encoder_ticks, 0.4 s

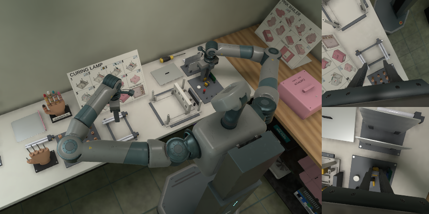R joints 79 52 -83 109 -97 91 54, 572 -291 32, 0 0 -100, 4 -100 0, 25. L joints 105 68 -89 126 -77 98 -52, 459 359 188, 0 0 -100, -94 35 0, 60. Torso joints 626. Base. Camera -354 589 1464, 49 -30 -82, -47 -88 4
2950,2636,1105,3288,945,3080,2666,25,3243,2824,1031,3477,1171,3167,1453,60,626,0,0,2048

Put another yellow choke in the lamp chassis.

2987,2632,1125,3300,984,3120,2653,0,3243,2824,1031,3477,1171,3167,1453,60,626,0,0,2048
